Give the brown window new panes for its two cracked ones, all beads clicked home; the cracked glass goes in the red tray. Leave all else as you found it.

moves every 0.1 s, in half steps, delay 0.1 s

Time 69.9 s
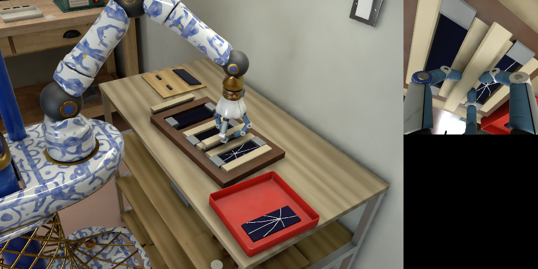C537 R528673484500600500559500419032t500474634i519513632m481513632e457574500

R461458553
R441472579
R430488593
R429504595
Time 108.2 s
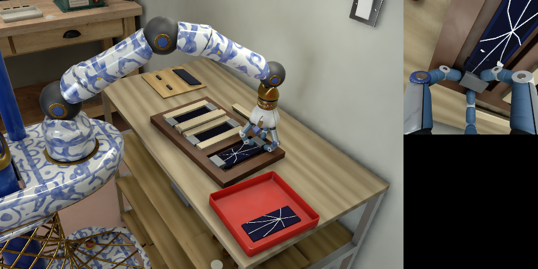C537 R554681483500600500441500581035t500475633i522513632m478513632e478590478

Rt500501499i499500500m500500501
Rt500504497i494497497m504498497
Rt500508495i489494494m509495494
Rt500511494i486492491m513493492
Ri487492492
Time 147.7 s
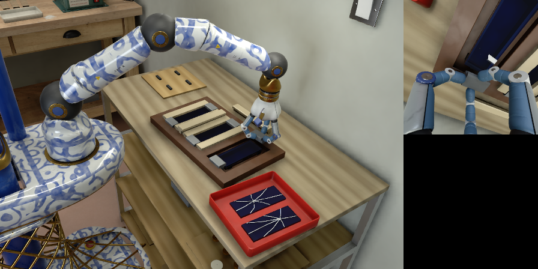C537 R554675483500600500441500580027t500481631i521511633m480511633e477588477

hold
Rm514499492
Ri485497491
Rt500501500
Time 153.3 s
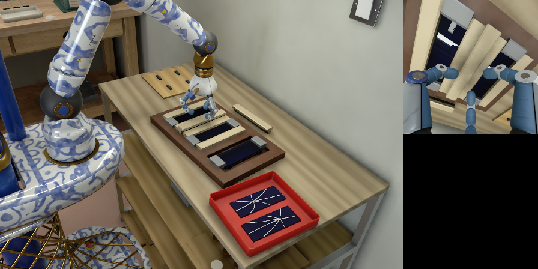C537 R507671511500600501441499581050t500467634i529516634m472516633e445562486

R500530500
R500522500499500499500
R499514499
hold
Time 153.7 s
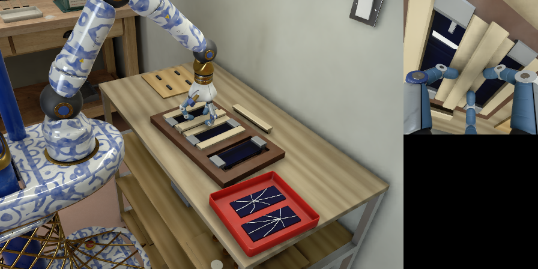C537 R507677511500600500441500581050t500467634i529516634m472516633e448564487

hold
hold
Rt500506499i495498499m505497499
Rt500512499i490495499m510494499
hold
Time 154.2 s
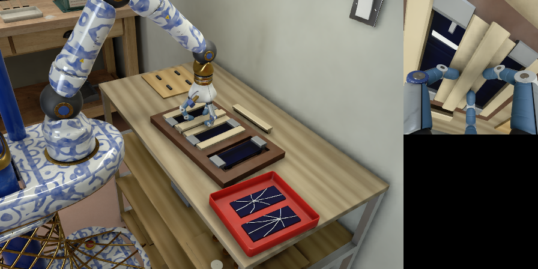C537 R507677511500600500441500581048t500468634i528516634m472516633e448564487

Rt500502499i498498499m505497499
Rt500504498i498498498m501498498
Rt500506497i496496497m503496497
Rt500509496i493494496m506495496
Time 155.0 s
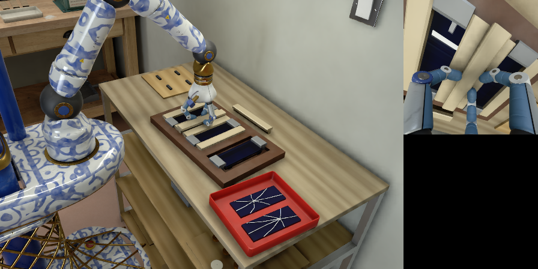C537 R507677511500600500441500581032t500474634i519514632m481514632e448564487

R500484500
R500470500i497493497m503493497
R501454499
R515450481
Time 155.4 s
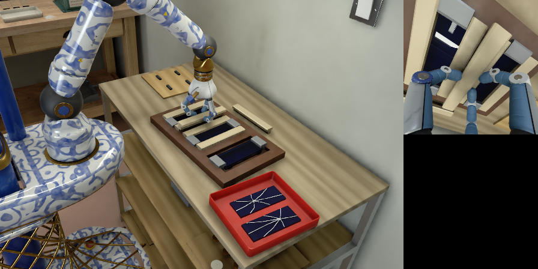C537 R507673511500600500441500581032t500474634i519514632m481514632e446563486

R540458449
R562474419501498501500
R573490404
R573506404t500509495i498492497
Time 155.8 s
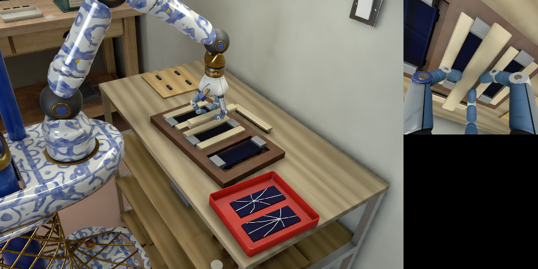C537 R516665498500600501441499581032t500474634i519514632m481513632e447562482

R566518412
R549532435
R523544469
R506538492t500508496i495495496m505495496
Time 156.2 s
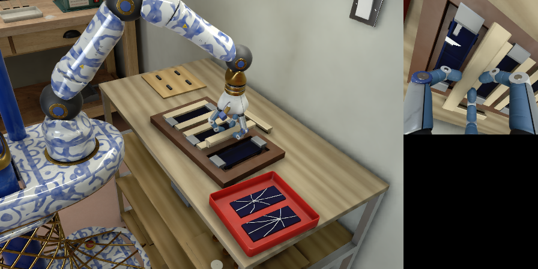C537 R529670481499600501441499580032t500474633i519513632m481513632e458568476

hold
R499502501
hold
hold
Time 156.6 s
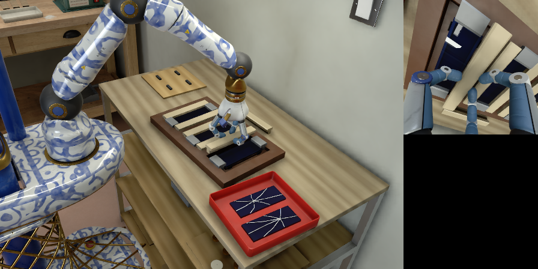C537 R529674481500600500441500580031t500475633i518514631m482514631e460570476

hold
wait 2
R497506500497500505500
R496514498496500511500
R500516500m503494498
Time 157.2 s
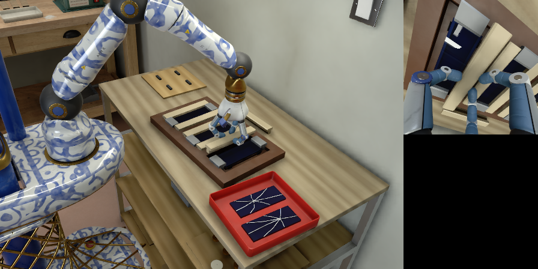C537 R529674481498600499441499580031t500475633i518514631m483514631e460570477

R501514501500500503500
R505508503
R508506506i497493498
R504508504502500496500
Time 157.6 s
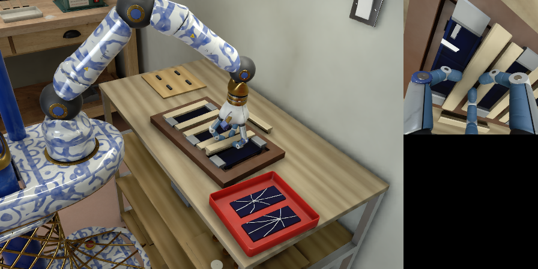C537 R529677481494600499441498581030t500475633i517514631m482514631e463573477

R501508501506500492500
R500510500506498492500
R499514499505498493500
hold
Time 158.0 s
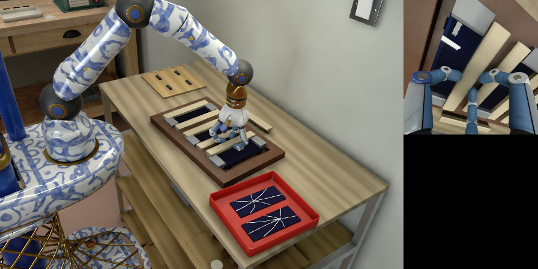C537 R529679481498600501440498580030t500474633i518514632m483514631e463572476

R499502499
hold
R500502500
Rt500508497i497495497m503495498
Rt500504498i500497498m499497499
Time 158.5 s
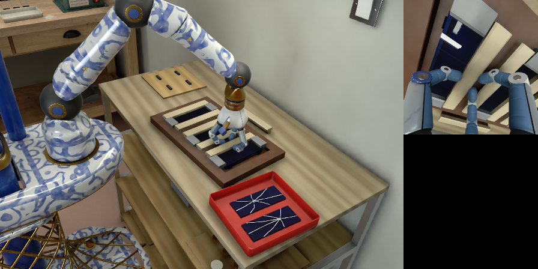C537 R529680481500600503440498580030t500474633i517513632m483513631e463572475

Rt500498500i506500501m493501501
Rt500493500i511503502m489503502
Rt500493501i512503503m488503503
Rt500494501i509503502
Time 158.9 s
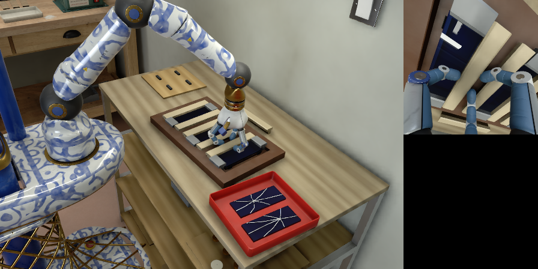C537 R529681481500600503440498580042t500470633i524515633m476515633e463572475

Rt500498501i504501501m497501501
Ri501500500
R500498500
R500488500i499500500
R501478501500504500500
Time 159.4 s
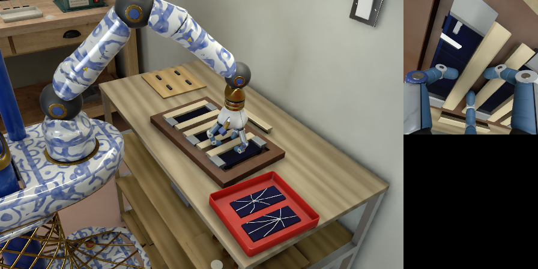C537 R529680481500600502440498580050t500467634i529516634m471516634e462572475

R509470516500516500500
R518468535500532500500
R530476559499556501500
R540486579499576501500
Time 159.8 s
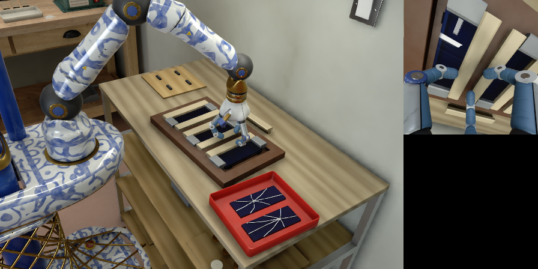C537 R531674485501600503451498587050t500467634i528516634m471516634e461571478

R547496589499586501500
R548500594499592501500
R548500594499592501500
R548502591497590500500e528566568
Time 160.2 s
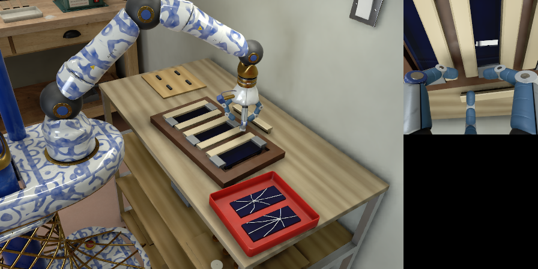C537 R540672501500600501504499600050t500467634i528516634m471516634e467579491

R546506585497584500500
R539512578500576500500
R529520554501556499500
R519524534501534499500
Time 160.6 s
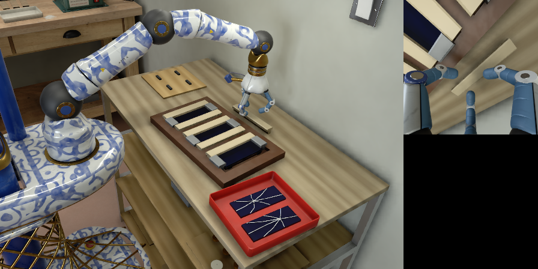C537 R551674523500600500570501571050t500467634i528516634m471516634e474596503

R510514515501518499500
R503504503
hold
hold
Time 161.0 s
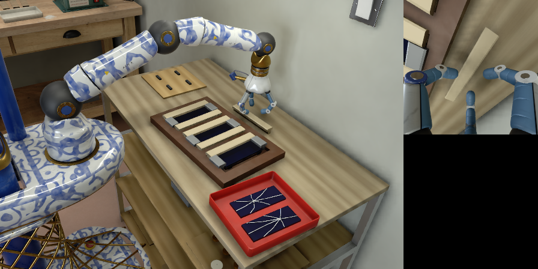C537 R554677527500600500581500559050t500467634i528516634m471516634e476602505

hold
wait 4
R501498499
hold
hold
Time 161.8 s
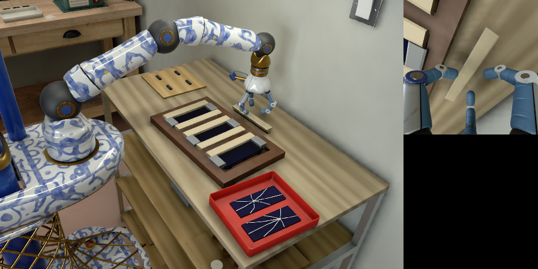C537 R554677527500600500581500559050t500467634i528516634m471516634e476602505

hold
R503514495
R505528490
R503532495
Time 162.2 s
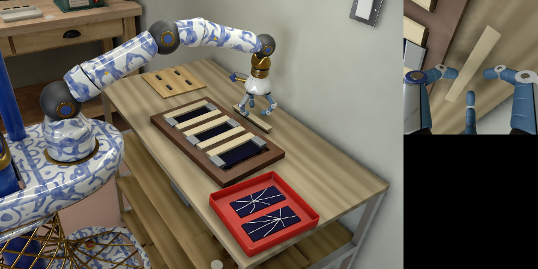C537 R554679527500600500581500559050t500467634i528516634m471516634e477602505

R501524499
R500512500
hold
hold
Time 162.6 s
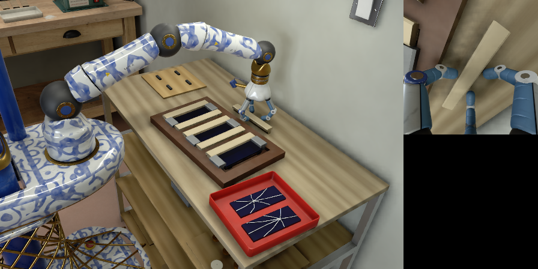C537 R555683526500600500581500559050t500467634i528516634m471516634e478604505

Rt500503499i498499499m503499499
Rt500508499i493496499m507496499
Rt500512499i490494499m510494499
Rt500509499i495497499m505497499
Rt500494500i495497499m505497499
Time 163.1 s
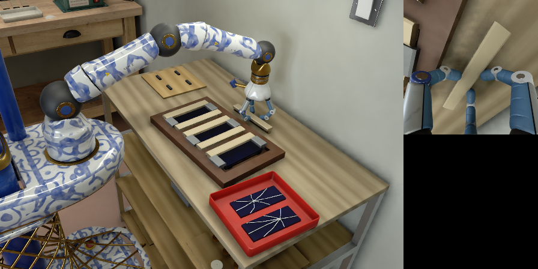C537 R555683526500600500581500559036t500474634i522514633m478514634e478604505

Rt500504498i498498498m502498498
Rt500507497i495496497m505496497
Rt500511496i494496496m506496496
Rt500510496i493494496m507494496
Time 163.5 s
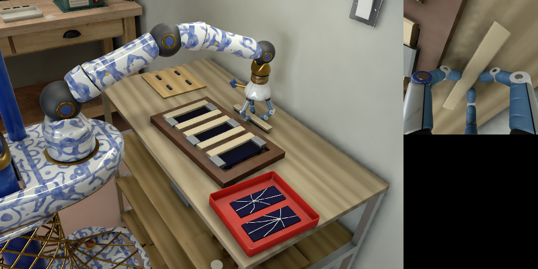C537 R555683526500600500581500559034t500474634i520513632m480513632e478604505

hold
R500498500
R500492500i496494497m504494497
R500480500
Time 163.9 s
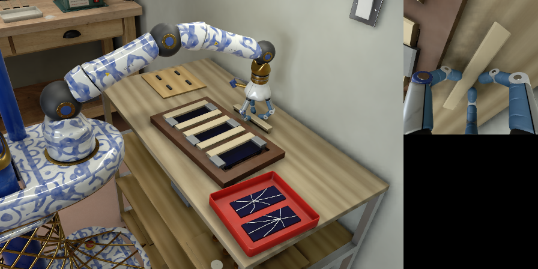C537 R555683526500600500581500559031t500474634i517514632m482514632e478604505

R500462500
R500448494500504500500
R495446473499518501500
R491452447499536501500i497493497m503493497
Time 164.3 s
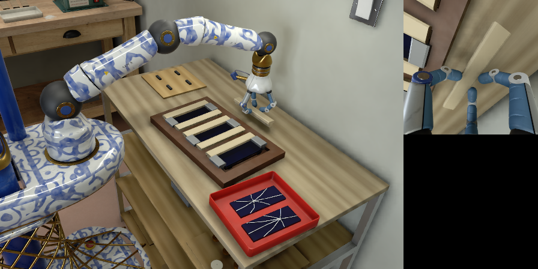C537 R555674525500600500583500556030t500474634i517514632m483514632e477601504

R485468417500560500500i496494497m504494497
R481486391500578500500
R478494378499586501500
R477496377499588501500e483464478
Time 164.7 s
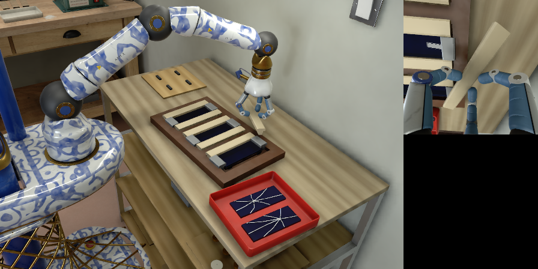C537 R551669505501600500599499510030t500475634i517514632m483514632e472590499

R477498377499588501500
R478500378499586501500
R479504382499584501500
R481512394499576501500
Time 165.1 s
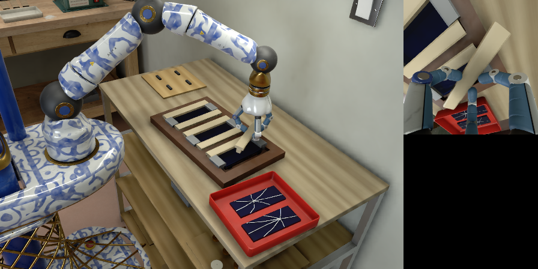C537 R545669477500600501584500446030t500475634i517514632m483514632e469583493

R488522426499552501500
R494528457499530501500
R497518481
hold
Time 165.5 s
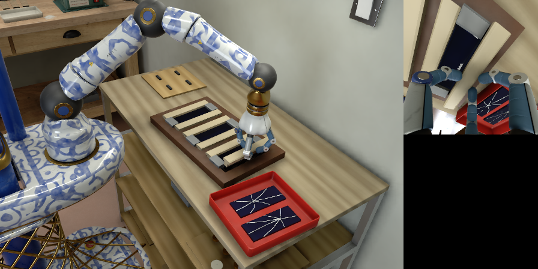C537 R543674463500600500560500420030t500475634i517514632m483514632e471583489

R499500501500500500500
hold
hold
R500498500
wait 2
R497500497492500499500
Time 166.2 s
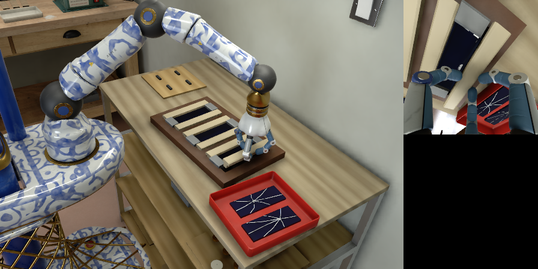C537 R543674463500600500559500420030t500475634i517514632m483514632e471583489

R493502495484500500500
R493504495486500499500
R496506496490500501500
R500508500
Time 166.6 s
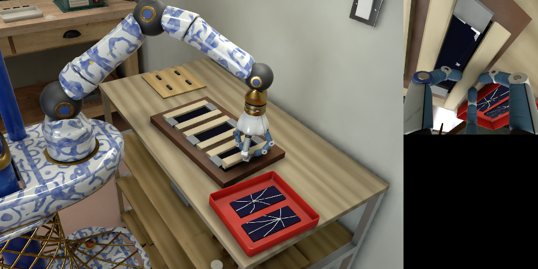C537 R542675462500600492559493420030t500475634i517514632m483514632e470583492

R504510504
R505508503499500499500
R505506503500500497500
R503506503503500495500
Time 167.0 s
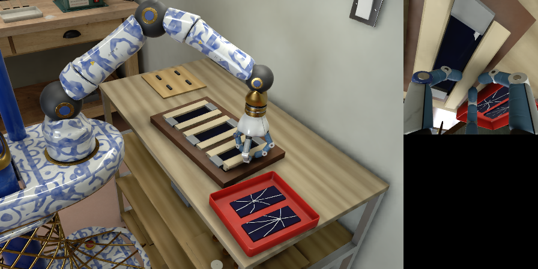C537 R542677462500599490560492420030t500475634i517514632m484514632e471585493

R500508500505500493500
R499512499505500493500
R497512497503500495500
R497508497503500497500
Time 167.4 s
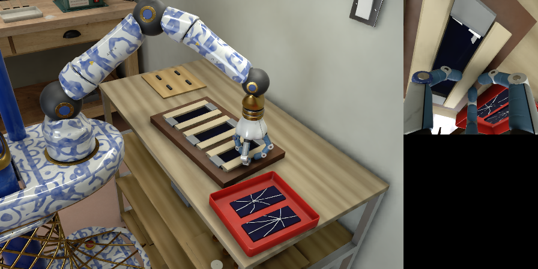C537 R542679463505600493559492420029t500474634i516514632m483514632e470583492

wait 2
R500500500t500508496i497495497m503495497
Rt500505497i501497498m500497498
Rt500498499i507501501m493501501
Rt500493500i511503502m489503502
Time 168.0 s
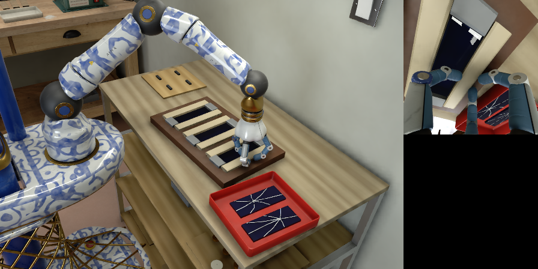C537 R542680462505600494559492420030t500474634i517514631m484514631e470583492

Rt500493501i512503503m488503503
Rt500494501
Rt500498500i503501500m497501500
Ri501500500m499500500
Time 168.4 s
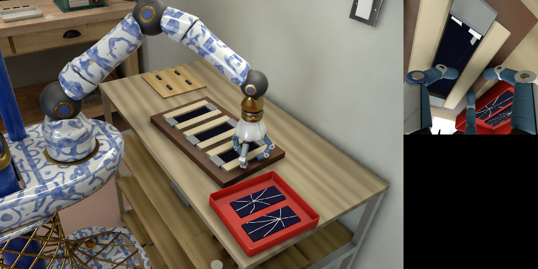C537 R542680462505600494559492420050t500467634i528517634m472517634e470583492

R500498500
R500486500
R500476500
R500482500
hold
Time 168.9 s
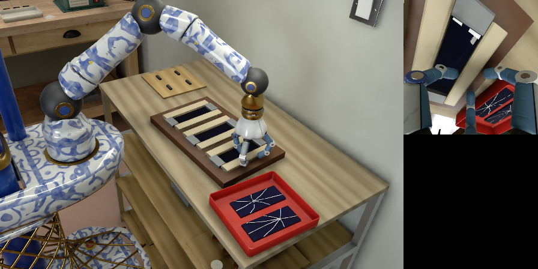C537 R542677462505600494559492420050t500467634i529516634m471516634e469582492

hold
hold
R504492510t500505499i496498499m504498499
R510484520501500501500
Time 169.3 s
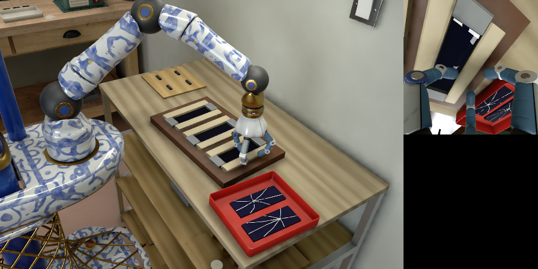C537 R542676463505600494559492420050t500467634i529516634m471516634e469582492

R514486528i496498499
R515494529504500502500i496498499m504498499
R515498529504500502500i495497500m505497500
R514500531503500503500t500503500m505497500
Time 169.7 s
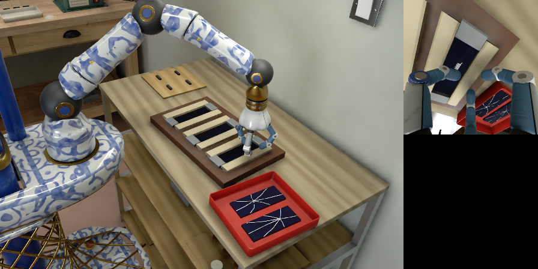C537 R545674469504600496559494420040t500472633i524514633m476514633e469583493

R515500532503500503500t500506500i496497500m505497500
R515500532t500505500i495497500m505497500
R515500529503500503500t500504500i495497500m505497500
R514500531t500503500i495497500m505497500
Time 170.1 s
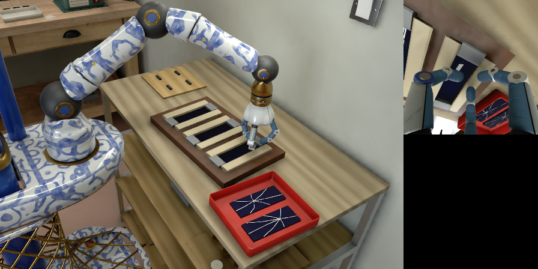C537 R549674476502600497559497420027t500477633i518510633m482510633e471586494

R515504529504500502500t500503500i495497500m505497500
R514504528t500504500i495497500m505497500
R511510525t500504500i495497500m505497500
R509514519501500501500t500505500i495498500
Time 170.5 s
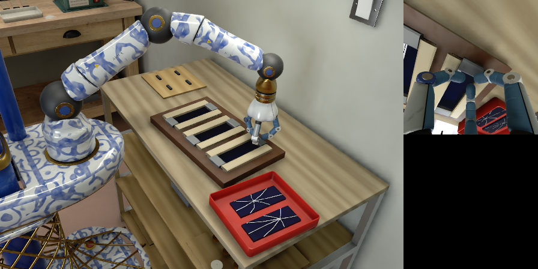C537 R552674482501600499559499420015t500481633i513507633m488507633e474590495

R504510510t500505500
Rt500505499
R500500500t500505500
Rt500503498i495497496m506497496
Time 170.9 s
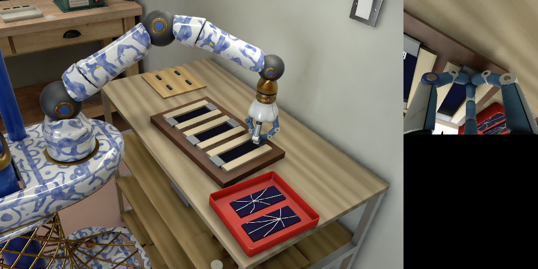C537 R552676484500600500559500420006t500487633i509505633m491505633e475592496

Rt500502500i500500499m501500499
R500508500i501500500
R500520500
R500524500m499500501
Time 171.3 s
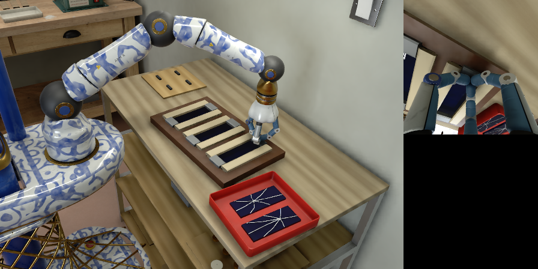C537 R553677484500600500559500420003t500490632i508505632m492505632e475593496

R499524499
R500526500i501500502
R500520500t500501500i498499500m501499500
R500506500t500504498i494496496m506496496
